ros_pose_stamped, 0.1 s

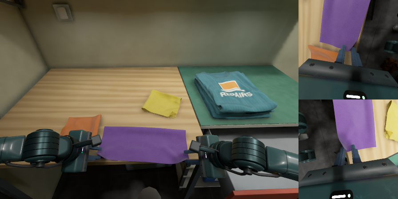R 373 -135 826, 41 41 -81, 89 1 45, 20. L 384 183 828, 42 -26 -87, -90 -1 -44, 19. Base. Head 0 40. Camera 114 0 1298, 77 0 -64, 0 -100 0
right_pose: {position: {x: 0.3727, y: -0.1347, z: 0.8258}, orientation: {x: 0.635, y: 0.710, z: 0.305, w: 0.017}}
right_gripper: {position: 0.0201}
left_pose: {position: {x: 0.3843, y: 0.1827, z: 0.8285}, orientation: {x: -0.665, y: 0.701, z: -0.249, w: 0.066}}
left_gripper: {position: 0.0194}
base: {forward: 0.0000, left: 0.0000, turn_left: 0.000}
head: {pan: 0.001, tilt: 0.698}

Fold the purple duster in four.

right_pose: {position: {x: 0.3707, y: -0.1348, z: 0.8267}, orientation: {x: 0.637, y: 0.709, z: 0.302, w: 0.018}}
left_pose: {position: {x: 0.3817, y: 0.1828, z: 0.8296}, orientation: {x: -0.669, y: 0.702, z: -0.238, w: 0.055}}
base: {forward: 0.0000, left: -0.0001, turn_left: 0.000}
head: {pan: 0.000, tilt: 0.696}
